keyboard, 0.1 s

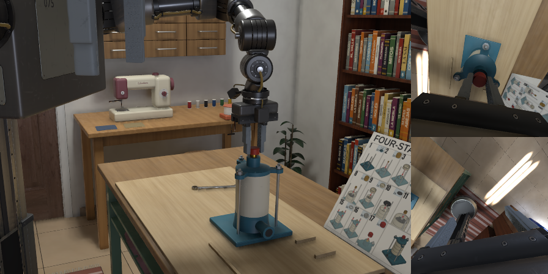R -94 42 477, 0 100 0, -22 0 -98, 110. L 126 335 1138, 0 100 0, 92 0 40, 29. Base. Camera 579, 0 26 97, 100 0 0

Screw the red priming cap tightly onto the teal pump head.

L> f2 x3
